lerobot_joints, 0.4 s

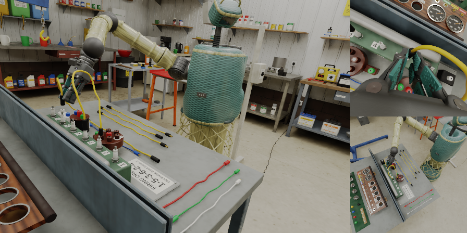R joints 135 48 41 102 -93 -51 58, 870 -353 192, 57 -6 -82, -11 -99 0, 13. Torso joints 532. Base. Camera 1486 367 467, -87 -36 -34, -41 91 11
{"j1.pos": 135.4, "j2.pos": 47.9, "j3.pos": 40.7, "j4.pos": 101.6, "j5.pos": -93.5, "j6.pos": -51.1, "j7.pos": 57.5, "grip.pos": 12, "t1.pos": 532.1, "forward.pos": 0.0, "left.pos": 0.0, "turn_left.pos": 0.0}

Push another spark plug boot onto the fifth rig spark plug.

{"j1.pos": 135.2, "j2.pos": 47.9, "j3.pos": 40.7, "j4.pos": 101.4, "j5.pos": -93.7, "j6.pos": -50.6, "j7.pos": 57.5, "grip.pos": 0, "t1.pos": 532.1, "forward.pos": 0.1, "left.pos": 0.0, "turn_left.pos": 0.0}
